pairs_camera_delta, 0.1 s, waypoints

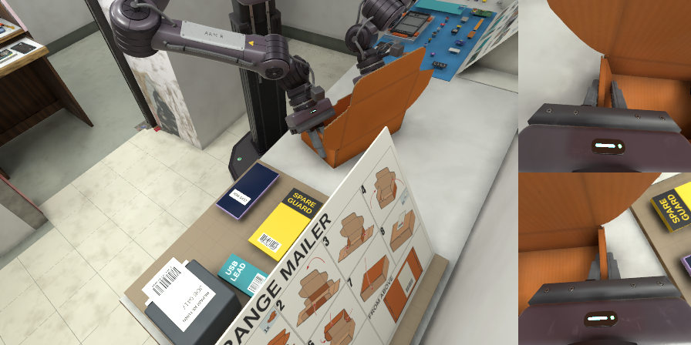R 167 -54 799, 42 88 21, -85 47 -26, 9. L 346 -160 849, 40 89 20, -85 44 -29, 21. Base. Camera 627, -11 -63 -77

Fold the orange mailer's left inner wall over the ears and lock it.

R: position x=+2 y=+1 z=+4 rotation rx=+0.1 ry=-0.1 rz=+0.0 grip=-5 | L: position x=+7 y=-4 z=+0 rotation rx=+1.2 ry=+1.1 rz=-1.0 grip=-14 | base forward=+0 left=+0 turn_left=+0.1
